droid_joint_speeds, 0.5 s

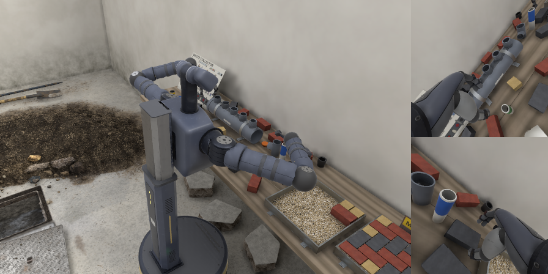R joints 85 63 -94 117 50 -63 63, 542 -254 860, 2 0 -100, 100 2 2, 66, tips 15 7 124, 24 87 126, 6 88 125, -10 41 65, -21 39 60. L joints 74 98 -56 124 99 -67 5, 410 380 1009, 0 0 -100, -93 38 0, 54, tips 15 -13 125, 24 -81 126, 6 -81 125, -10 -40 66, -22 -39 59. Torso joints 606. Base. Camera -567 -1032 1875, 47 68 -56, 83 -55 2

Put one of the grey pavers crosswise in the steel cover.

[-0.03, -0.10, -0.06, -0.04, -0.06, 0.00, 0.09, 0.32, 0.000, 0.000, 0.000, 0.000, 0.000, 0.000, 0.000, 0.000, 0.000, 0.000, 0.000, 0.000, 0.000, 0.000, 0.000, -0.01, 0.01, -0.01, 0.00, 0.00, 0.02, -0.01, 0.44, 0.000, 0.000, 0.000, 0.000, 0.000, 0.000, 0.000, 0.000, 0.000, 0.000, 0.000, 0.000, 0.000, 0.000, 0.000, 0.004, 0.000, 0.000, 0.000]
